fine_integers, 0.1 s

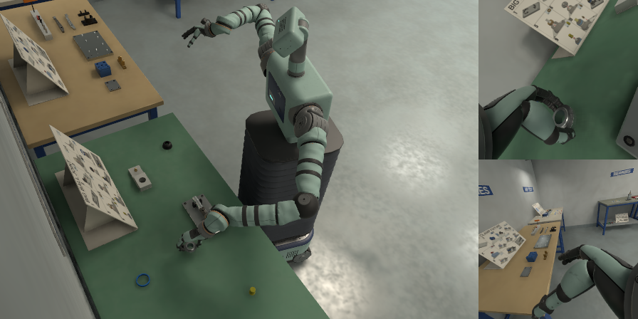R 358 -459 1148, 78 9 -62, 1 -99 -13, 81, tips 13 -10 103, 18 89 104, 3 90 105. L 547 414 860, 3 1 -100, -100 7 -3, 40, tips 13 -13 104, 20 -65 105, 5 -66 105. Base. Camera 717 1206 2235, -25 -62 -74, -95 30 8
35843,-45857,114827,-27233,665,-13112,8060,1259,-1033,10330,1784,8898,10428,338,8962,10528,54659,41415,85984,-21287,22763,-205,4013,1307,-1306,10416,2000,-6546,10517,548,-6611,10472,0,0,0

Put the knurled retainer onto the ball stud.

35799,-45882,114825,-27238,661,-13110,8060,1258,-1032,10331,1784,8896,10429,337,8961,10529,54610,38843,87833,-19597,23046,-1029,2514,1484,-3488,9902,1874,-5399,10311,535,-5557,10182,-3,-10,-4
